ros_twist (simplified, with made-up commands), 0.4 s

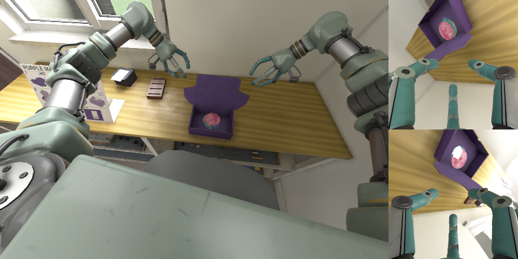R 643 -125 274, -8 56 -82, -11 82 57, 62, tips 0 -39 147, 34 20 146, -34 19 146. L 607 214 274, 4 -58 -82, -7 81 -58, 62, tips 0 39 146, 33 -19 147, -34 -20 147. Base. Head 15 59. Camera 93 19 665, 49 13 -86, 26 -97 0

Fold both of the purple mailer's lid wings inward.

right_twist: {linear: {x: -0.009, y: 0.055, z: -0.081}, angular: {x: 0.00, y: 0.00, z: 0.00}}
right_gripper: {position: 0.062}
right_thumb: {thumb_x: 0.000, thumb_y: 0.000, thumb_z: 0.000}
right_index: {index_x: 0.000, index_y: 0.000, index_z: 0.000}
right_middle: {middle_x: 0.000, middle_y: 0.000, middle_z: 0.000}
left_twist: {linear: {x: 0.006, y: -0.057, z: -0.081}, angular: {x: 0.00, y: 0.00, z: 0.00}}
left_gripper: {position: 0.062}
left_thumb: {thumb_x: 0.000, thumb_y: 0.000, thumb_z: 0.000}
left_index: {index_x: 0.000, index_y: 0.000, index_z: 0.000}
left_middle: {middle_x: 0.000, middle_y: 0.000, middle_z: 0.000}
cmd_vel: {linear: {x: 0.000, y: 0.000}, angular: {z: 0.000}}
head: {pan: 0.00, tilt: 0.00}
